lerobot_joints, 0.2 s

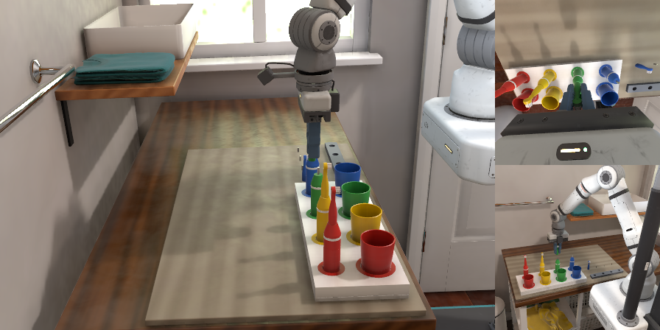R joints -31 28 110 0 42 32, 485 258 178, 0 0 -100, 0 -100 0, 13. Torso joints 564. Base. Camera 606 1225 570, 0 -92 -40, -100 1 -4
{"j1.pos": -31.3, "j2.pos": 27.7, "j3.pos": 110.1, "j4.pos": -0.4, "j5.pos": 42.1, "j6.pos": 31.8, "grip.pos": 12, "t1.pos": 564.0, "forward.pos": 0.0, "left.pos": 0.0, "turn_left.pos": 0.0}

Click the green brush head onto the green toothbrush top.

{"j1.pos": -31.2, "j2.pos": 28.1, "j3.pos": 110.4, "j4.pos": -0.3, "j5.pos": 41.3, "j6.pos": 31.6, "grip.pos": 0, "t1.pos": 564.0, "forward.pos": 0.0, "left.pos": 0.0, "turn_left.pos": 0.0}
